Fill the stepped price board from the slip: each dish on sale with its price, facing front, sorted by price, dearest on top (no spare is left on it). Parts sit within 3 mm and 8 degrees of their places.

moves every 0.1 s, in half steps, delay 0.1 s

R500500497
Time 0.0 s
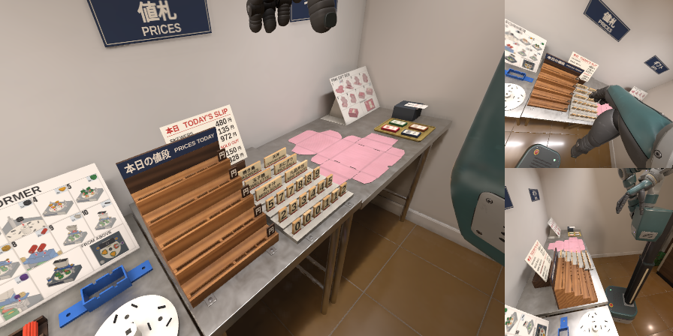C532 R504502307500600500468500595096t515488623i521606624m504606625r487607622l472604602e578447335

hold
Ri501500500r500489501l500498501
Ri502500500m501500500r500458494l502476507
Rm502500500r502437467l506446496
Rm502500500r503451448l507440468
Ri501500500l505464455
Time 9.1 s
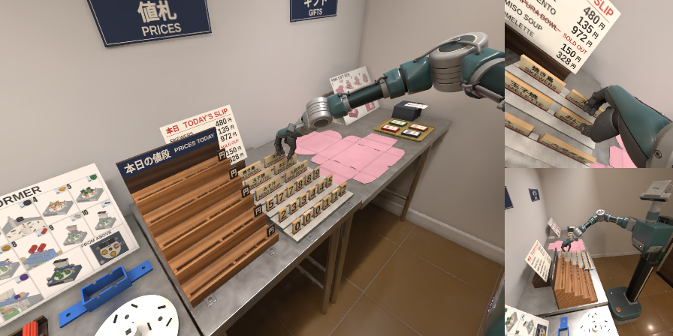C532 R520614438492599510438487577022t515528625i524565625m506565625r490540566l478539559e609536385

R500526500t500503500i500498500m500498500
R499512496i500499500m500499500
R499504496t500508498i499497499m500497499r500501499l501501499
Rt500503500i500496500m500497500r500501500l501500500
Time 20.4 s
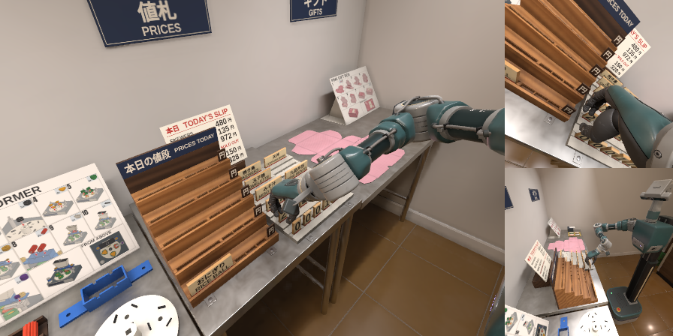C532 R514616366494599511438488577022t515528624i524565625m506565625r490541566l478539559e604563383

R589508559500500503500e631472490
R590510561e627470479
R587510560
R581512558498500501500
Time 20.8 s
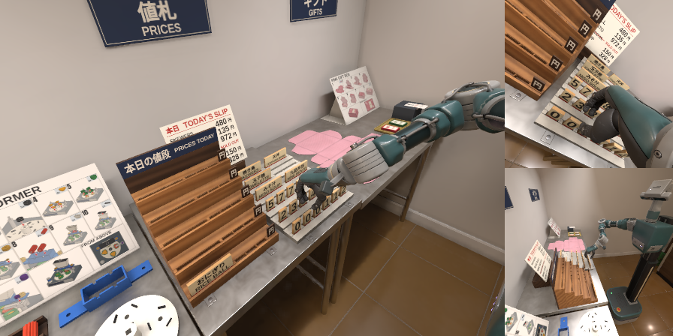C532 R534618379493599511438487577022t515528624i524565625m506565625r490541566l478539559e631557379

R571512553
R551512541
R531510526
R514506511
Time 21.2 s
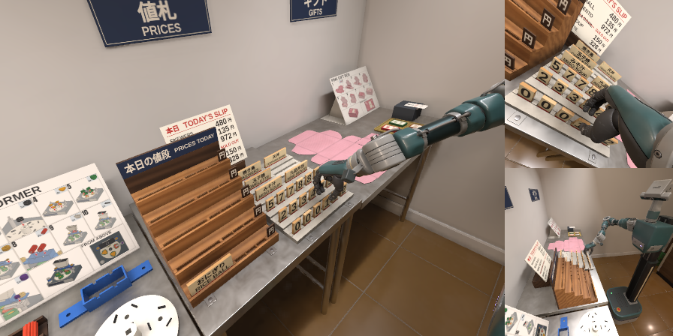C532 R546621389493599510438487577022t515528624i524565625m506565625r490541566l478539559e645553373

hold
hold
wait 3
R498498494
hold
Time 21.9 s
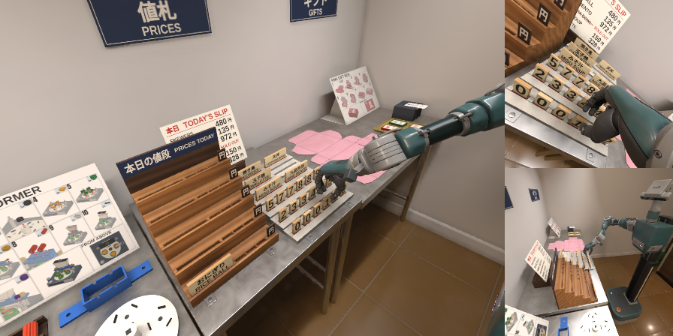C532 R546621389493599510438487577022t515528624i524565625m506565625r490541566l478539559e645553373

hold
hold
R497516500
R497530503503500500500
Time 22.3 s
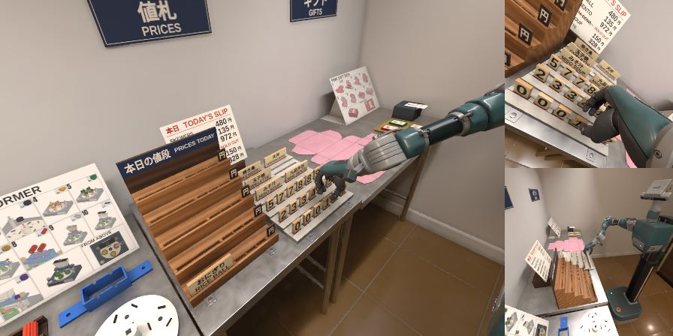C532 R546621389493599510438487577022t515528624i524565625m506565625r490541566l478539559e645554373

R498532501
R500522497t500502500i500498500m500498500
R499512496i499500500m500499500l501500500
R499504498t500507499i499497500m500497499r500500498l501500499
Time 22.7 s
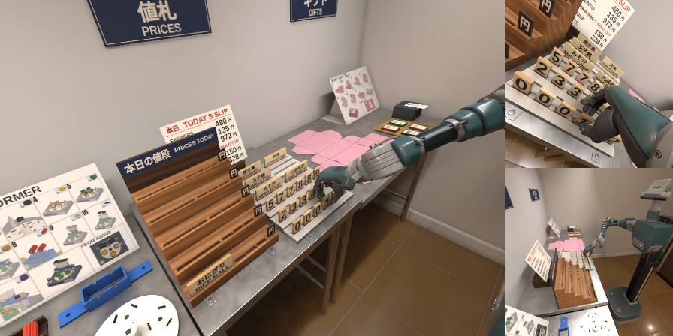C532 R546627389493599511438486577020t515529624i524564625m506564625r490541566l478539559e643556373

Rt500503500i500497500m500497500r500500499l501500500
R500500497t500504499i500498499m500498499
Rt500499500i501499500m500499500r500500501l500500501
Rt500502501i500497501m500496501
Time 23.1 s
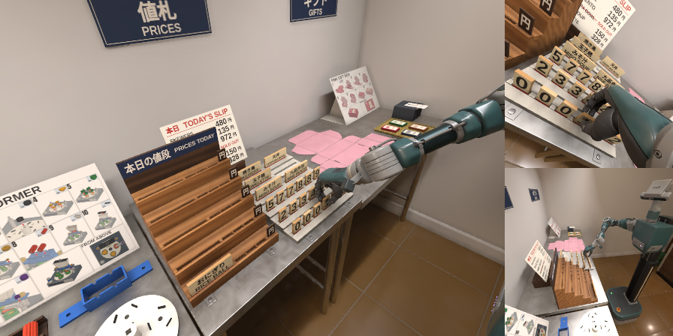C532 R546628389493599511438486577012t515534623i523561625m506561624r490540566l479539559e643556373

Rm500497501
Rt500503500i500495500m500496500
Rt500505500i500494500m500495500
Rt500505500i500494500m500495500
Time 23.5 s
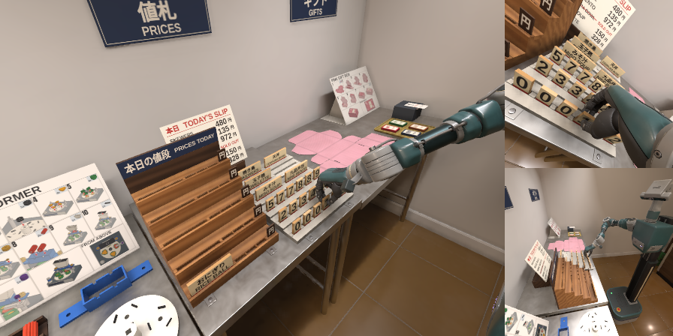C532 R546628389493599511438486577006t515536625i524557626m506557626r490540566l479539560e643556373

Rt500501499i500498499m500500499
Rt501508497i499496498m500498498r500500499l500500499
Rt501515495i498494497m500495497r500500497l501500497
Rt502518493i498492496m500492496
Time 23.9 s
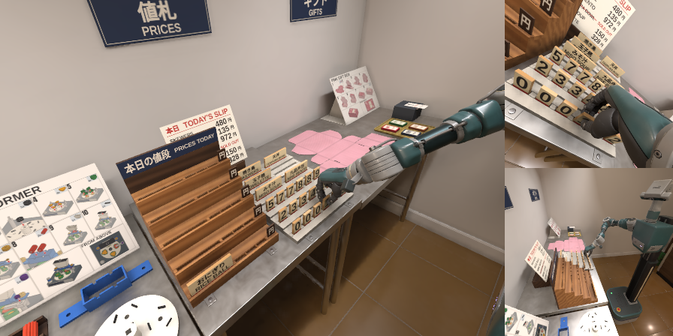C532 R546628389493599511438486577005t515536624i524555626m506556625r490540566l479539559e643556373

R500494497t502516494r500500497l501501497
R500476497t502516494i498491497m499492496r500500497
R499456498r500500497l500500498
R499442498r500500497l500500498
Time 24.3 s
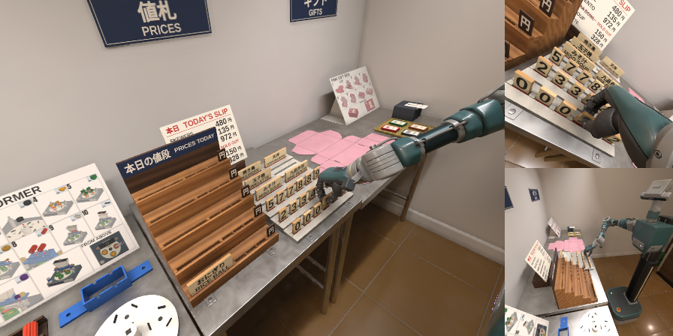C532 R546624389493599511438486577003t515538624i523555625m506556625r490540562l479540555e644554373

R497438497e509474498
R485444484r500501497l500501498e489482506
R466454471499500498500e471492518
R444466456e440504531
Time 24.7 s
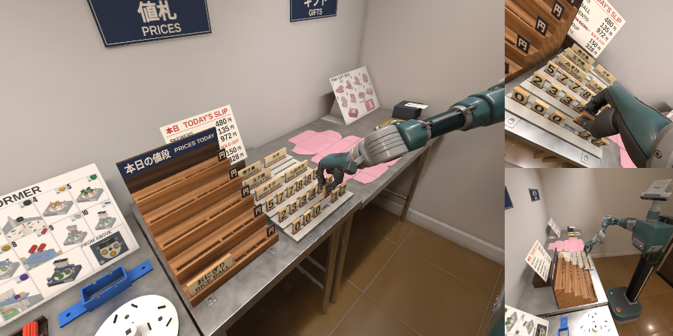C532 R544612387493599511438487577003t515537624i523555626m506556625r490541558l479541553e642551375

R428474445r500501498l500501498e414514536
R416482437499500498500e395516539
R410488434e380518533
R408490433r499501499e375520524
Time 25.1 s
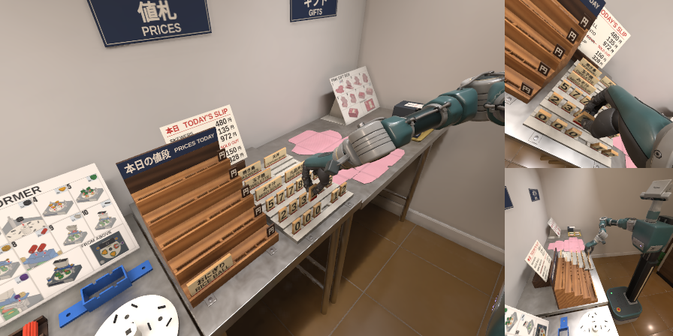C532 R527607376493599510438488577003t515537624i523555626m506556625r490542556l478542551e619554383

R409494432e374520512
R411500431e376518502
R410504434499500498500e377518491
R413512437e385520482
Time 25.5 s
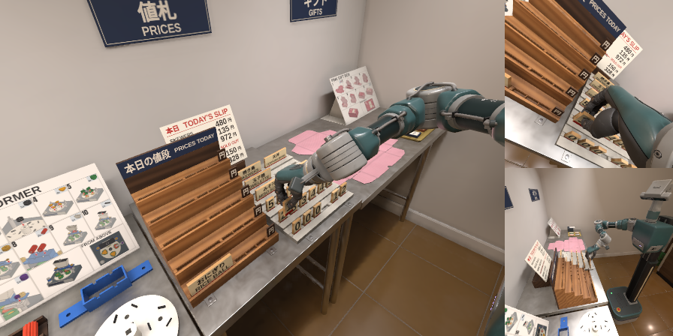C532 R507607362493599510438488577003t515537624i523555626m506556625r490542556l478542551e591558384

R415520440e397524475
R423528446e411526469
R430534451e421524466
R440538461
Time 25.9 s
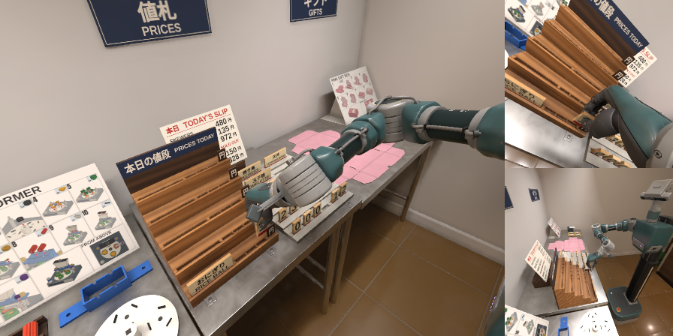C532 R487613349495599509438489578003t515537624i523555626m506556625r489542556l478542551e570564377

R449536469
R462532479
R475526485
R487514490
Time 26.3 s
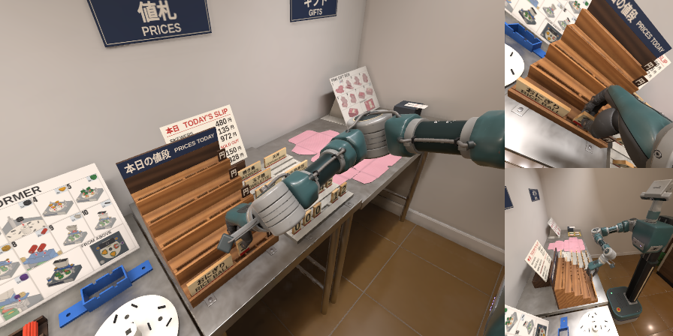C532 R479619344494599509438489577003t515537624i523555626m506556625r489542556l478542551e562568372

hold
hold
hold
hold
hold
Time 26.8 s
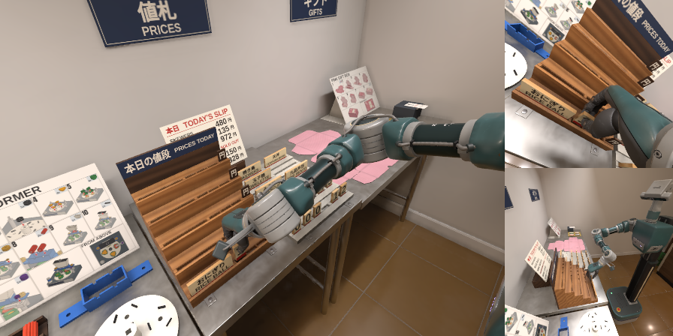C532 R478620344494599509438489577003t515537624i523555626m506556625r489542556l478542551e562569371

R502504499501496504500
R503508500501494507500
R504510499
R502510499
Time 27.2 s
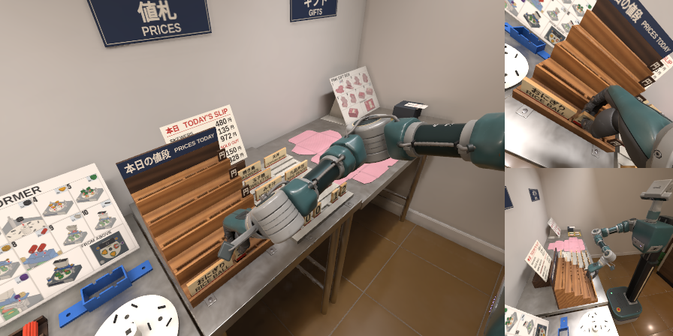C532 R478622344491599509436487576003t515537624i523555626m506556625r489542556l478542551e564570372

R499510496501500502500
R499510496
R500510497500500500500
R500508497e498496501
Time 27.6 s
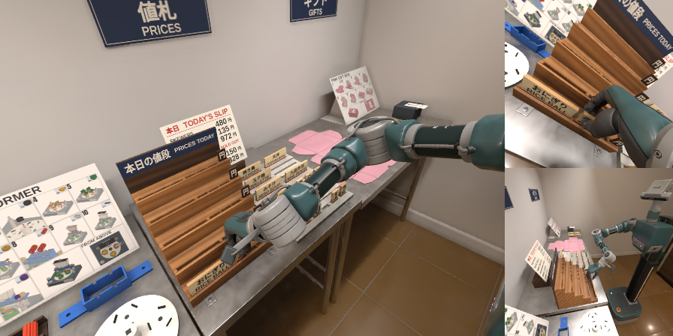C532 R478624344490599509436486576003t515537624i523555626m506556625r489542556l478542551e564571372

R500508497
R500510497
R500500497
hold
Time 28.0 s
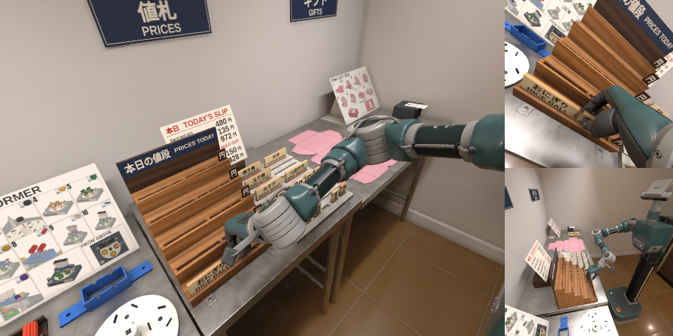C532 R478624344490599509436486576003t515538624i523555626m506555625r489542556l478542551e564570372

R499500498
hold
hold
hold
Rt501514495m500494498
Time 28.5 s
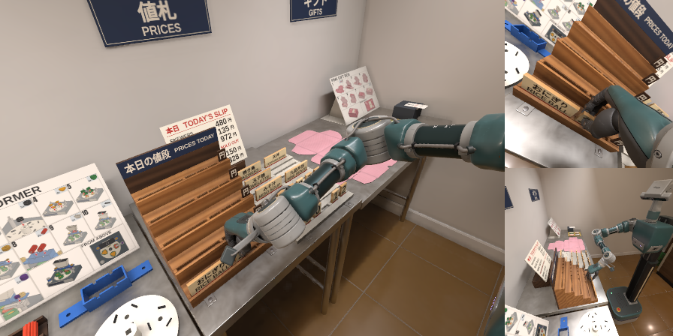C532 R478624344490599509436487576003t515538624i523555626m506555625r489542556l478542551e564570372

Rt500507498i500496499m500497499
Rt500499500i500501500m500500499
Rt500499500m500501500
Rt500499500i499502500m500502500
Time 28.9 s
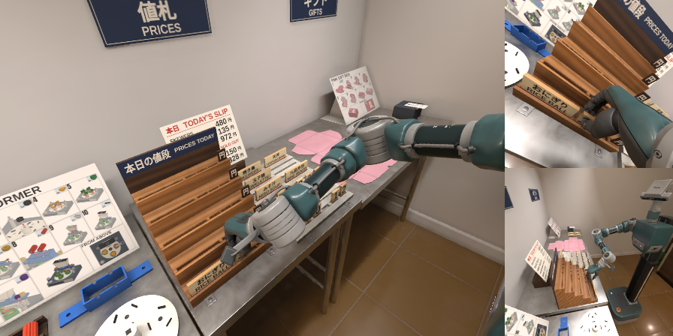C532 R478624344490599509436487576006t515536624i523557626m506557625r489542556l478542551e564570372

Rt500498500i500502500m500502500
Rt500497500i500503500m500503500
Ri500503500r500500501l500500501
Rt500499500i500503500m500502500r500500503l500498504
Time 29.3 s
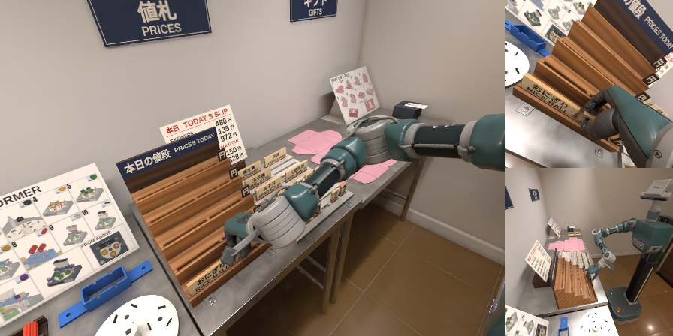C532 R478625344490599509436487576012t515533624i523560626m506560625r490542556l478542551e564570372

Rr500499504l500499503
Rr500498506l501498505
R500488497l501499504
R500474497l501499503
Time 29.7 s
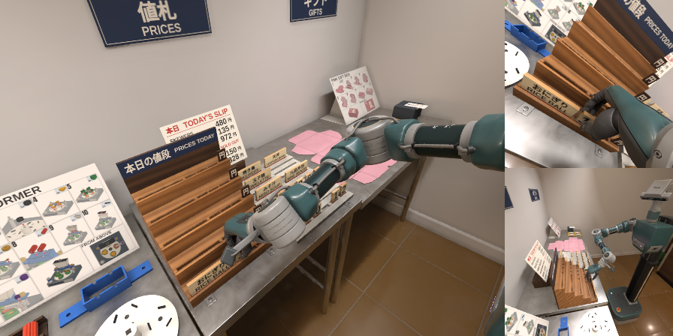C532 R478624344490599509436487576013t515533624i523562626m506561625r490540562l478539557e564570372

R505464503r500500502
R516462510t500499500m500501500r500500502l500500502
R536468519t500496500i501504499m500505500r500500502
R558474533502502499500e556478532
